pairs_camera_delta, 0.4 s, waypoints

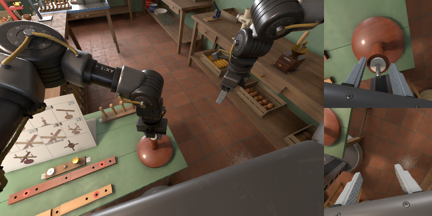R 245 -52 530, 0 60 80, 59 -64 49, 65. L -37 122 580, 0 60 80, 99 11 -8, 46. Base. Camera 704, 0 -60 -80

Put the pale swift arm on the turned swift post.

R: position x=+0 y=+0 z=+0 | L: position x=+0 y=-13 z=-17 | base forward=+0 left=+0 turn_left=+0.0
